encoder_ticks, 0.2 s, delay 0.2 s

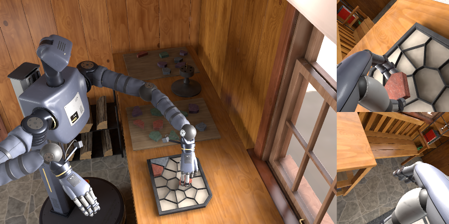R joints 67 98 -44 129 79 -82 50, 404 -416 1086, 0 0 -100, 96 -29 0, 96, tips 15 -12 123, 21 106 124, 4 106 125, -13 107 122, -28 104 102. L joints 83 4 -93 42 112 -53 -42, 675 -45 884, 0 0 -100, -34 94 0, 45, tips 15 -16 124, 24 -77 126, 7 -74 125, -10 -43 56, -22 -41 51. Torso joints 663. Base. Camera 940 -1029 2143, -25 72 -64, 94 33 0
2811,3164,1552,3517,2951,1114,2615,96,15,-12,123,21,106,124,4,106,125,-13,107,122,-28,104,102,2991,2097,990,2521,3324,1450,1566,45,15,-16,124,24,-77,126,7,-74,125,-10,-43,56,-22,-41,51,663,0,0,2048

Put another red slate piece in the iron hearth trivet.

2810,3166,1549,3519,2949,1118,2616,96,15,-12,123,21,106,124,4,106,125,-13,107,122,-28,104,102,2985,2091,967,2512,3345,1467,1554,31,15,-30,122,23,-69,125,7,-68,123,-10,-42,56,-21,-41,51,664,0,0,2048
